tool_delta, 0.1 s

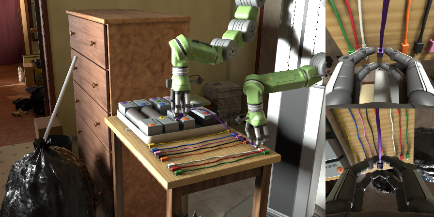R 68 449 1314, 0 100 -1, 24 -1 -97, 2, tips 18 -8 146, 18 10 146, -18 4 147, -18 -6 147. L 404 609 1398, 15 99 4, -28 0 96, 17, tips 18 16 147, 18 -17 146, -18 -10 144, -18 9 144. Base. Camera 636, 0 31 95, 100 0 0

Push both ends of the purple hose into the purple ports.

R500500500500500500498t500517491i500474486m500472483r500528483 L507500495500500500501t500501500i500500500m500495502r500506502 B500500500
